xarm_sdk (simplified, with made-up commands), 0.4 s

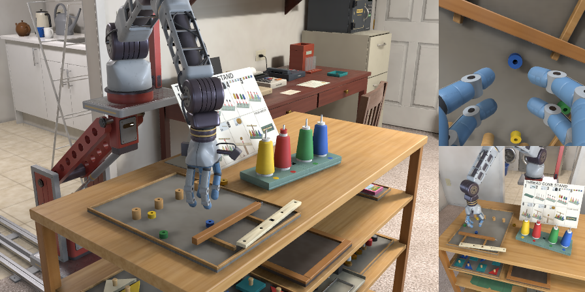R 814 -301 77, -1 1 -100, 37 -93 -1, 33, tips 19 -24 146, 18 24 147, -18 24 147, -18 -25 146. Base. Camera 1521 -1093 564, -61 73 -32, 77 64 0
arm.set_servo_cartesian([814.3, -301.3, 76.8, -179.4, 0.5, 21.9])
arm.set_gripper_position(220)
arm.move_thumb(18.7, -24.3, 146.4)
arm.move_index(18.4, 24.4, 146.7)
arm.move_middle(-18.4, 24.4, 146.7)
arm.move_ring(-18.4, -24.7, 146.4)
base.move(0.0, 0.0, 0.0)

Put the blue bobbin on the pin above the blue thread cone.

arm.set_servo_cartesian([814.7, -305.6, 57.7, -179.6, 0.1, 20.3])
arm.set_gripper_position(221)
arm.move_thumb(18.7, -24.4, 146.4)
arm.move_index(18.4, 24.0, 146.3)
arm.move_middle(-18.4, 23.8, 146.6)
arm.move_ring(-18.4, -24.8, 146.3)
base.move(-0.2, 0.0, 0.0)
